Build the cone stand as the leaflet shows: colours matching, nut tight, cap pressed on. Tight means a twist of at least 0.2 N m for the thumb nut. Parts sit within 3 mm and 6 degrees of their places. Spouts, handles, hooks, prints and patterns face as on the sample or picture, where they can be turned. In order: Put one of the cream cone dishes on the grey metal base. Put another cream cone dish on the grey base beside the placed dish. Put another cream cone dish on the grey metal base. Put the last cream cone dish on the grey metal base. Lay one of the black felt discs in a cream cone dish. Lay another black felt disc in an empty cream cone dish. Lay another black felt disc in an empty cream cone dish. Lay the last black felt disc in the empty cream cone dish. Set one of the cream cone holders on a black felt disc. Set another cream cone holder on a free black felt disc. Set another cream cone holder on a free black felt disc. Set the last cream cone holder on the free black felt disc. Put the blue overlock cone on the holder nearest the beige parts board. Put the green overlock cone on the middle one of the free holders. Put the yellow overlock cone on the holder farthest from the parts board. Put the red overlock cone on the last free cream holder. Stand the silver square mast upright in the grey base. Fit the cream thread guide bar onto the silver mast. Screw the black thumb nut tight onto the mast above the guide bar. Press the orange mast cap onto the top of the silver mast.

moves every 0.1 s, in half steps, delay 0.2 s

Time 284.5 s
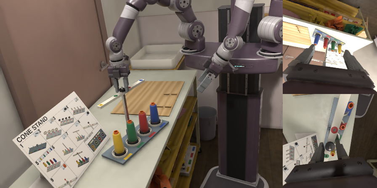C525 R460633550500600499599500490038e506528571 L551630528443581514477500403094e613521533

R502498501500386500500
R504498501500386500500
R504498501500388500500
R504498501500388500500
R504498501500388500500
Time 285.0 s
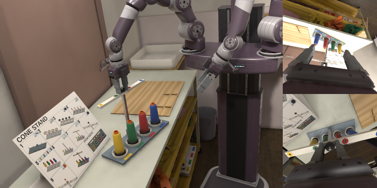C525 R460634550500600500559500581038e506528570 L551630528443581514477500403094e613521533

R502498501500412500500
R502498501500456500500
hold
hold
R504498501500502500497
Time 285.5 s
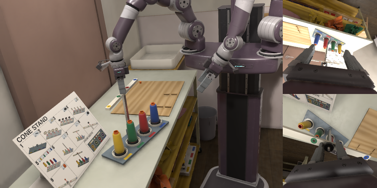C525 R460634550500600500482500598038e506528570 L551630528443581514477500403094e613521533

hold
hold
R502498499500500500497
hold
R502496501500500500497
